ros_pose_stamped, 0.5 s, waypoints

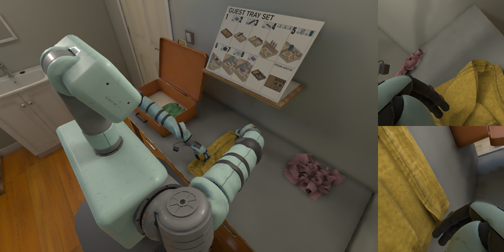R 622 -14 34, 38 -14 -91, 23 97 -5, 22, tips 13 21 105, 18 56 105, 3 54 105. L 352 44 46, 0 -15 -99, -46 88 -13, 22, tips 12 -22 104, 18 -57 105, 3 -57 105. Base. Camera 5 -332 836, 42 55 -72, 75 -66 -7
right_pose: {position: {x: 0.6220, y: -0.0137, z: 0.0341}, orientation: {x: 0.107, y: 0.972, z: -0.050, w: 0.202}}
right_gripper: {position: 0.0219}
right_thumb: {thumb_x: 0.0132, thumb_y: 0.0205, thumb_z: 0.1047}
right_index: {index_x: 0.0177, index_y: 0.0556, index_z: 0.1053}
right_middle: {middle_x: 0.0034, middle_y: 0.0545, middle_z: 0.1052}
left_pose: {position: {x: 0.3524, y: 0.0444, z: 0.0465}, orientation: {x: 0.239, y: -0.968, z: 0.072, w: 0.017}}
left_gripper: {position: 0.0221}
left_thumb: {thumb_x: 0.0124, thumb_y: -0.0220, thumb_z: 0.1043}
left_index: {index_x: 0.0178, index_y: -0.0567, index_z: 0.1050}
left_middle: {middle_x: 0.0033, middle_y: -0.0567, middle_z: 0.1049}
base: {forward: 0.0000, left: 0.0000, turn_left: 0.000}

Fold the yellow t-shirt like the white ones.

right_pose: {position: {x: 0.6037, y: -0.0189, z: 0.0681}, orientation: {x: 0.175, y: 0.971, z: -0.010, w: 0.162}}
right_gripper: {position: 0.0263}
right_thumb: {thumb_x: 0.0131, thumb_y: 0.0197, thumb_z: 0.1045}
right_index: {index_x: 0.0179, index_y: 0.0589, index_z: 0.1053}
right_middle: {middle_x: 0.0034, middle_y: 0.0586, middle_z: 0.1053}
left_pose: {position: {x: 0.3437, y: 0.0794, z: 0.0776}, orientation: {x: 0.315, y: -0.949, z: 0.035, w: 0.007}}
left_gripper: {position: 0.0266}
left_thumb: {thumb_x: 0.0122, thumb_y: -0.0199, thumb_z: 0.1043}
left_index: {index_x: 0.0178, index_y: -0.0583, index_z: 0.1050}
left_middle: {middle_x: 0.0033, middle_y: -0.0584, middle_z: 0.1049}
base: {forward: -0.0002, left: 0.0001, turn_left: 0.000}
